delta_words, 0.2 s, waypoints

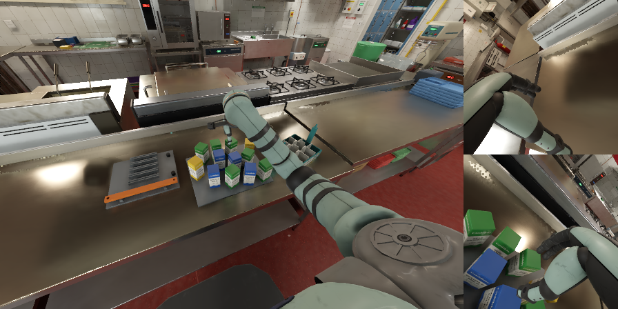R -3 380 478, 1 100 0, -16 0 99, 53, tips 13 7 104, 18 72 105, 3 72 105. L -612 233 89, 0 100 0, 88 0 -47, 81, tips 13 10 103, 18 -89 104, 3 -90 105. Base. Head -22 41. Camera 568, 2 71 71, 100 -3 0

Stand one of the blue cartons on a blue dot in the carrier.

R left 31 down 26 near 6 ccw 6 open 1t500500500i500500500m500500500 L right 0 B500500500 E501500
